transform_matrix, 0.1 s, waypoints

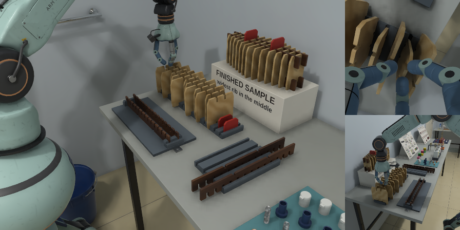R 581 86 146, 0 0 -100, 38 93 -1, 17, tips 0 -16 147, 14 8 146, -14 8 147. Base. Camera -194 -730 579, 59 62 -52, 70 -71 -5
matrix: -0.926 0.377 -0.004 0.581 0.377 0.926 -0.005 0.086 0.002 -0.006 -1.000 0.146; gripper: 0.017; thumb: 0.000 -0.016 0.147; index: 0.014 0.008 0.146; middle: -0.014 0.008 0.147
base: 0.000 0.000 0.000

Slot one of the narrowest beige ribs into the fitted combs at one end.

matrix: -0.966 0.257 0.006 0.603 0.257 0.966 -0.003 0.096 -0.006 -0.001 -1.000 0.144; gripper: 0.016; middle: -0.014 0.008 0.146
